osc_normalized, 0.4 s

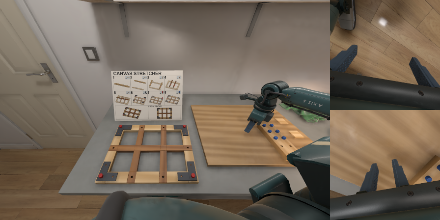R 327 -545 919, 0 0 -100, 42 -91 0, 30. L 21 369 402, 1 -1 -100, -1 100 -1, 110. Base. Head -20 39. Camera 110 -29 1342, 73 -27 -63, -34 -94 0

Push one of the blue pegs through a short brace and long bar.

[-0.291, -0.467, 0.003, 0.000, 0.000, 0.000, 0.46, 0.000, 0.000, 0.000, 0.000, 0.000, 0.000, -1.00, 0.000, 0.000, 0.000, 0.000, 0.000]
